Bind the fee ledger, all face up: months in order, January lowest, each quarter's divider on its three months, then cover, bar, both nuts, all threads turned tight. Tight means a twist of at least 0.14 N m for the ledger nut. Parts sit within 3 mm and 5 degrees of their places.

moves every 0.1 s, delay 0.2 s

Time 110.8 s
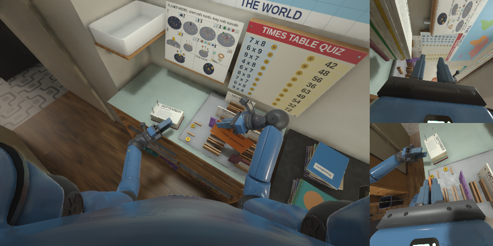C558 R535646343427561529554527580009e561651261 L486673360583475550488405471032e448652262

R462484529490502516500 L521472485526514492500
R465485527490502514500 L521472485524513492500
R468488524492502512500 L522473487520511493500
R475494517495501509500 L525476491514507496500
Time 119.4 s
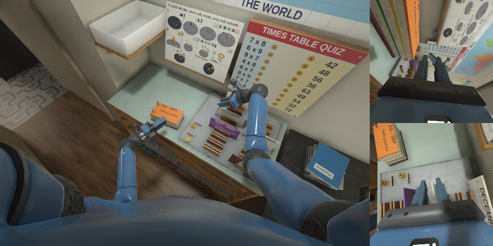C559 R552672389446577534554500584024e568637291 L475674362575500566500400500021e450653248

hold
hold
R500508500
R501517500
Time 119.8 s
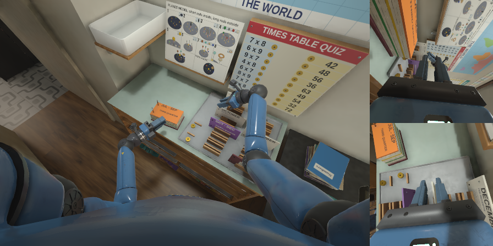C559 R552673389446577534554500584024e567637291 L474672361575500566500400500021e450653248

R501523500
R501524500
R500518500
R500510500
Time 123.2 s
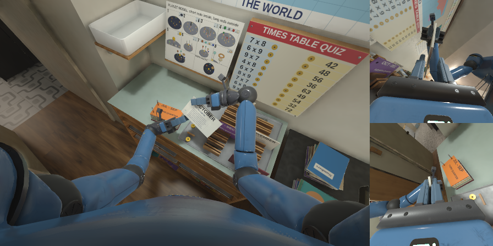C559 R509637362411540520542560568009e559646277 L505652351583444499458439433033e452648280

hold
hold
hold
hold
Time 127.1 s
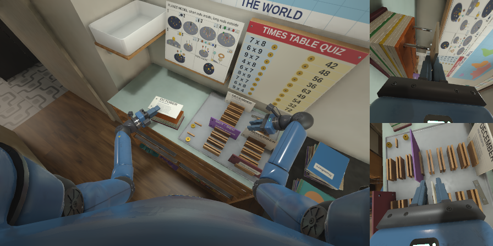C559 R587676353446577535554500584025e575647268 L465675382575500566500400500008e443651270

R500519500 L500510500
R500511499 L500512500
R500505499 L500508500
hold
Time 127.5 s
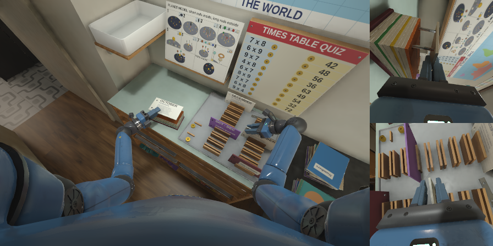C559 R587685353446576535554500584025e574648266 L465679382575500566500400500008e443650271

hold
R500499500500500500476
hold
hold
hold
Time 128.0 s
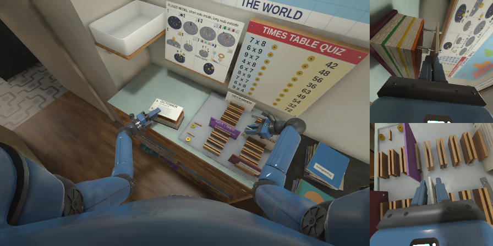C559 R588685353446577535554500584025e574648266 L465680382575500566500400500008e442650272

hold
hold
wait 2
R500495499 L500501500500500500512
R500489499501500499500 L500502500
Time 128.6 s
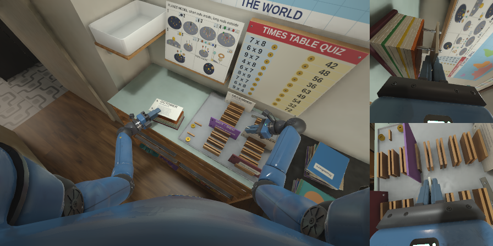C559 R588685353446577535554500584009e574648266 L465680382575500566500400500008e442650272

R499482499502500499500 L500502499
R498476498503500498500
R498473497504500497500
R498473496505499497500 L500500500
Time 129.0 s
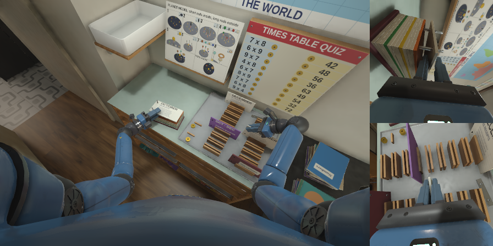C559 R587680352447576537554497584009e574648266 L465681382575500566500400500021e442650272

R496468495507499496500
R493464495507500496500 L500500499
R484466498504501500500 L502499496
R473471501500501505500 L507499490
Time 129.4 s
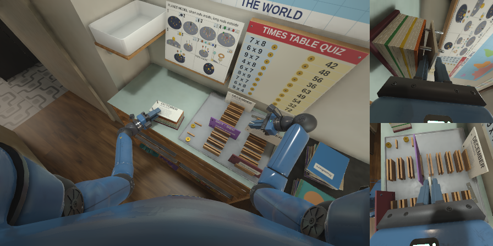C559 R585664350452576544553485583009e572649263 L465681382575500566500400500021e442650272

R461478505495500509500 L517500477
R453483507491500513500 L526499465501501499511
R449485508490501515500 L531494462505503498500
R448485508490502516500 L530488466511505496500
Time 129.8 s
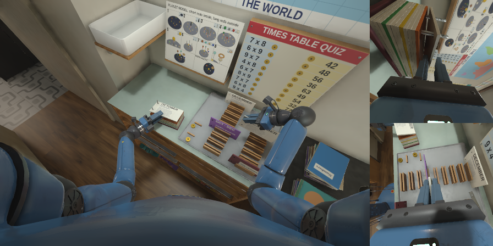C559 R569654352443572540556497583009e570649265 L472681372575500566500400500021e446652261

R448485508490501516500 L527481475518509494500
R448485509489501515500 L525476483523513493500
R449485510489501515500 L522474487525514492500
R449485510490501516500 L521474487525514492500
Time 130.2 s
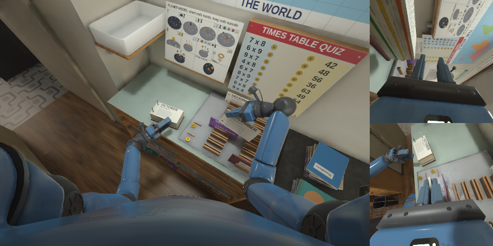C558 R549648355430564532555520581009e567648269 L483675362581482556493402480032e448653256

R449484509490502516500 L522474486526514492500
R450483508490502515500 L522474485526514492500
R452485508490501514500 L522475485524513492500
R457488508491501512500 L523476487521511493500
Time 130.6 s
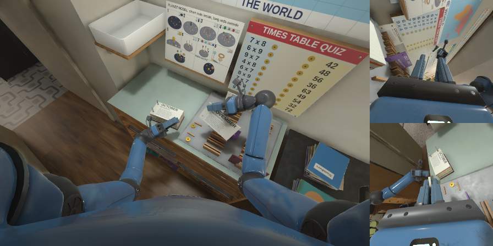C559 R523640359416549523548548573009e562647274 L494662355586453522471422445032e448650272

R469493506494501509500 L525477492514507496500
R480497504498501505500 L526479495507504498500
R489500502 L521484497503502499500
R495501501 L513490498501501500469
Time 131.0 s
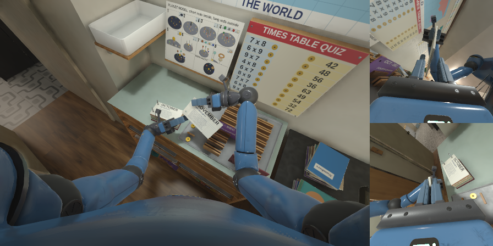C559 R509637362410539520542561568009e559646276 L505652350583445500459438433032e452648279

L506496499
R500500500499500500500
L500500501
hold
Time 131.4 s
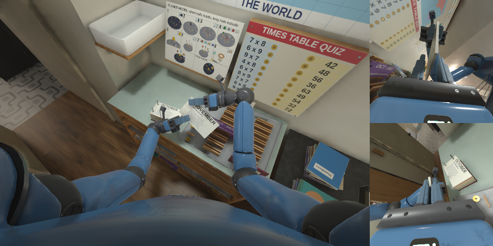C559 R507637362410539520542561567009e558646277 L509650350583444499458439433032e452648279

hold
hold
hold
hold
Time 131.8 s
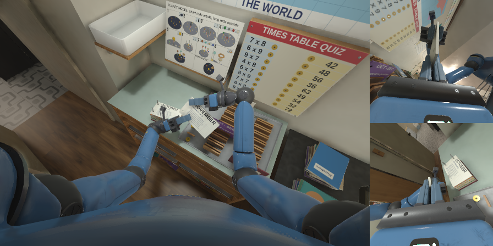C559 R507637362410539520542561567009e558646277 L509649351583445499458439433009e452648279

hold
R500500500500500500520
hold
hold
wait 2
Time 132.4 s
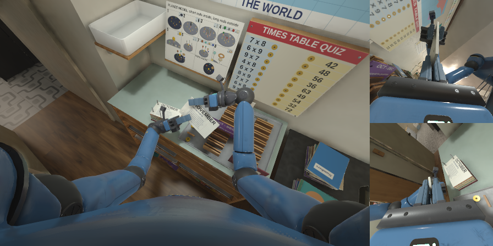C559 R507638362410539520542561567020e558646277 L509650351583445499458439433009e452648279

hold
R503498499 L498501500
R509495498 L496502500
R520494498501500499500 L491504502499499500500
R532494501502499497500 L484506505496497501500
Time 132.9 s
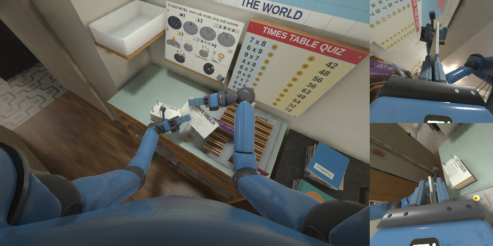C559 R509637362410539520542561567029e559646277 L508650351583445499458439433009e452648279

R543498507503499494500 L478505511491495503500
R550505516505499491500 L474502518486493504500
R553510522507498488537 L472500522483491505500
R554512525508497487500 L471499524482490506500
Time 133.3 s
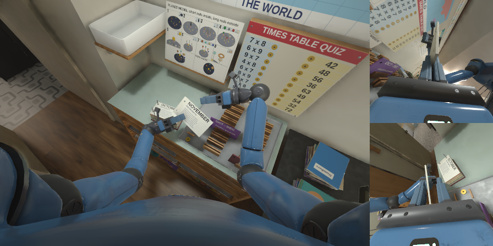C559 R527636366414545521546554571029e565643282 L499652356585449512466429439009e449649276

R555512527508498486500 L471498524481490506500
R555513527507498486500 L471498524481490505500
R555513526507498486500 L470499524481489505500
R555512526508499486500 L470500524481489506500
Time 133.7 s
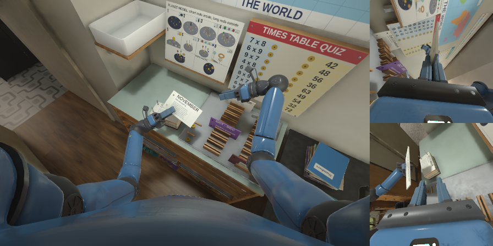C559 R548641376422558524551538577032e571638289 L488652365586462535480413455009e447651269

R556512527508499486500 L470500523480490506500
R556512527508498486500 L470500523480490506500
R553513526508498487500 L473502521483491505500
R548515524507499488500 L477504517486492504500
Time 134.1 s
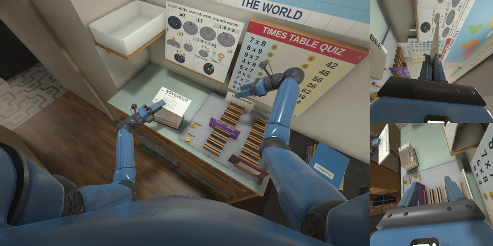C559 R573647388434569529554518582066e581628298 L474652376581484556493402481009e446652266

R537514518505499490500 L484506511490494503500
R521511511503500493500 L493506504
R509507505 L498504501
R502503501501500499500 L499502500500500500500
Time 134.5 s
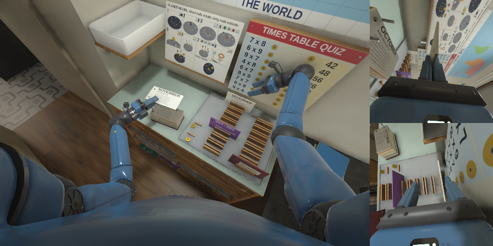C559 R592653396444576533553502585066e589618305 L465654382575500566500400499009e444651266

hold
hold
hold
hold
R500500500
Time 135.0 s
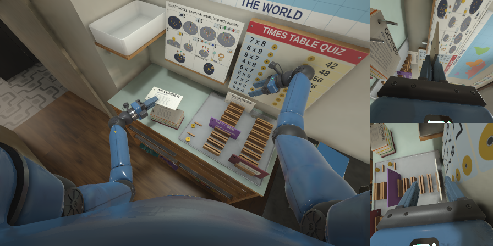C559 R593654397445576534553500584066e590617306 L465655382575500566500400500009e444651267

R500504500e500505500 L500504499e500505500
R500512500e500513500 L500512499e500513500
R500520500e500520500 L500520500e500519500
R500525500e499522499 L500524501e500521500
R500526500e499522499 L500525500e500521500
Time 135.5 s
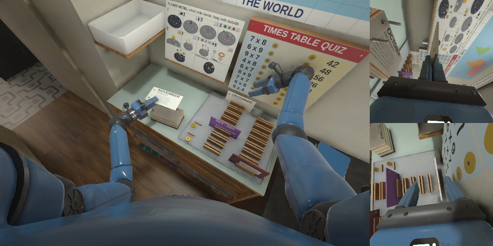C558 R593655397446576534554500584066e590618306 L465656382575500566500400500009e444653267

R500523500e500521500 L500523500e500520500
R500519500e500521500 L500520499e500520500
R500516499e500521500 L500516499e500521500
R500510499e500518500 L500510500e500518499
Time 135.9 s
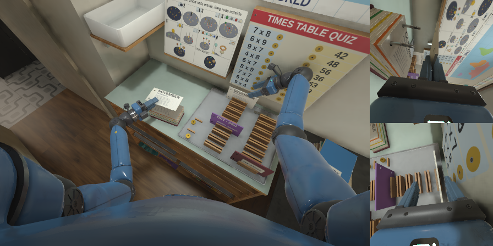C559 R593656397445576534554500584066e590618306 L465657382575500566500400500009e444653267

hold
hold
L500499499
hold
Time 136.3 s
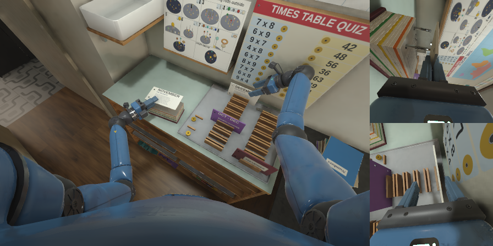C559 R593654397445576534554500584066e590617306 L465655382575500566500400500009e444651267

hold
R500509500500500500503 L500503500
R500518500 L500505499500501499500
R500524499 L500506499
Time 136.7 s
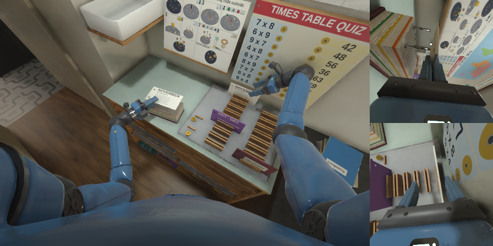C559 R593654397445576534554500584066e590617306 L465655382575500566500400500009e444651267

R500524500 L500507500
R500519500 L500511500
R500511499 L500514500
R500504499 L500510500
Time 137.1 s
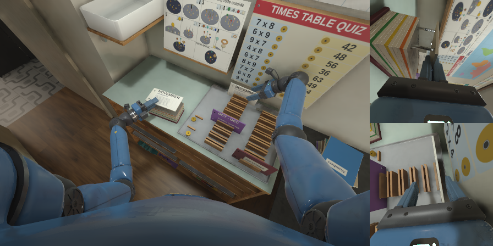C559 R593665397445576534553501585069e590617306 L465658382576499565500400500009e444651267

hold
R500500500
R500500500500501500460
R500500500500500500460
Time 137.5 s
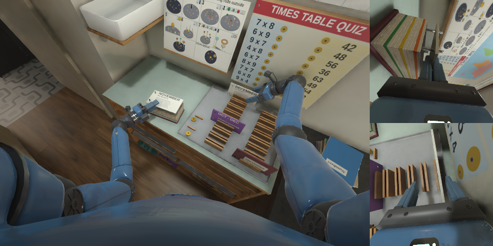C559 R593667397445576534553500584069e590617305 L465662382576499565499400500009e444651268

R500500500500500500460
hold
hold
R500499499500500500460
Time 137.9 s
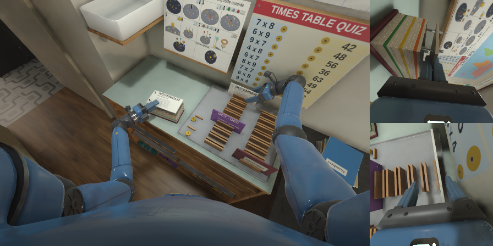C559 R593667397446576535554500584065e589617306 L465662382576499565500400500009e444651268

R499499499500500500460
R498500498500500500471
hold
L499499499
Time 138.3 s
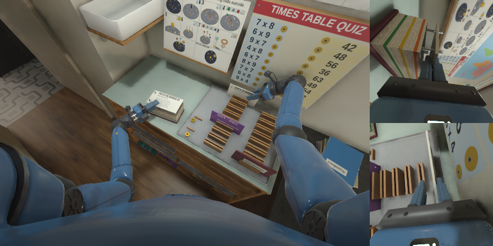C559 R593667397446576535554500584029e589617305 L465662382576500565500400500009e443651267

hold
hold
hold
hold
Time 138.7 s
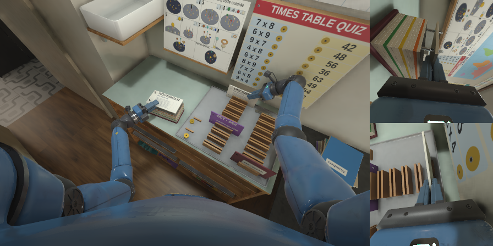C559 R593667397446576535554500584009e589617305 L465662382576499565500400500009e444651268

hold
hold
R499495499500499500500 L500500500500500500510
R499489499501499499500 L500500500500500500505
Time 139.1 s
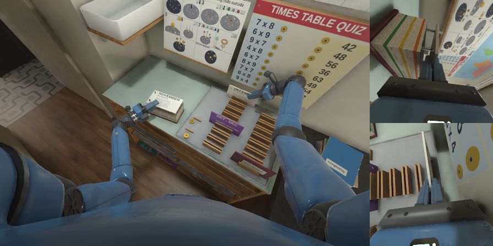C559 R593667397446576535554500584009e589618305 L465662382576499565500400500009e444651268

R499481498502500499500 L500499499
R498475497503500499500
R498473497504499498500
R498474496505499497500
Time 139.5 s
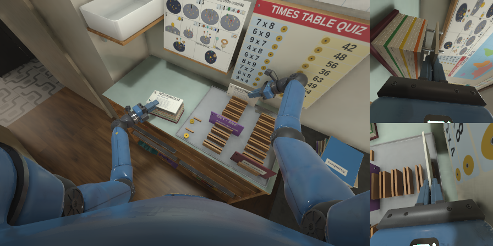C559 R593662397447577536554497584009e588619304 L465662382576500565500400500012e444651267

R497470496506500496500
R495466496507500496500
R490465496505500499500 L503499496
R483467496501499503500 L507499489
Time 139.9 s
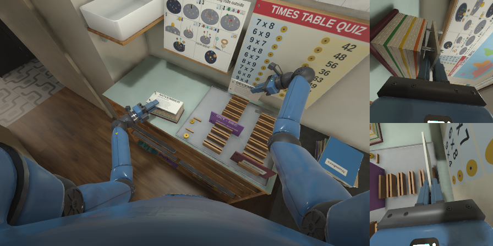C559 R592648395452576543553487583009e586624300 L465662382576500565500400500014e444651268

R473470497496499509500 L517499476
R466473498492499514500 L526497467501500500518
R462474498491498516500 L531489472506502499500
R461474498491498517500 L532477486512505498500
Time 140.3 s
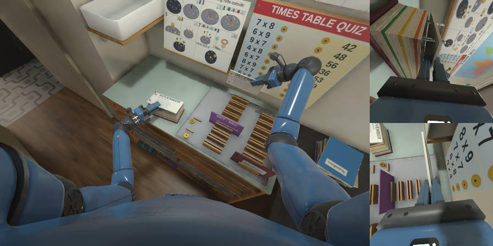C559 R585636394447573543554490584009e585623302 L469662377576500565500400500014e446652262

R460475498490498517500 L530464508519508497500
R460475499490498517500 L528454526524511496500
R461475500490498517500 L527449534527512496500
R462474500490498517500 L527448535527512496500
